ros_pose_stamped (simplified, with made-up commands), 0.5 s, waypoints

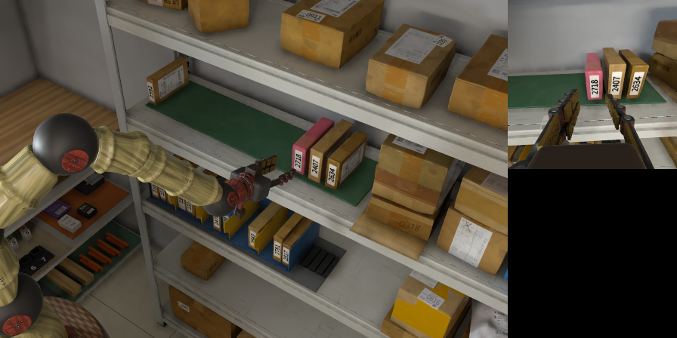R 742 -191 461, 94 0 -34, 0 -100 0, 51. Base. Camera -233 -796 1483, 61 43 -67, 58 -81 0
pose: {position: {x: 0.7417, y: -0.1915, z: 0.4605}, orientation: {x: -0.819, y: 0.003, z: -0.574, w: 0.001}}
gripper: {position: 0.0509}
base: {forward: 0.0000, left: 0.0000, turn_left: 0.000}

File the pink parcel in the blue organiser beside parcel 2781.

pose: {position: {x: 0.7759, y: -0.1924, z: 0.4603}, orientation: {x: -0.817, y: 0.006, z: -0.577, w: -0.002}}
base: {forward: -0.0001, left: 0.0000, turn_left: 0.000}
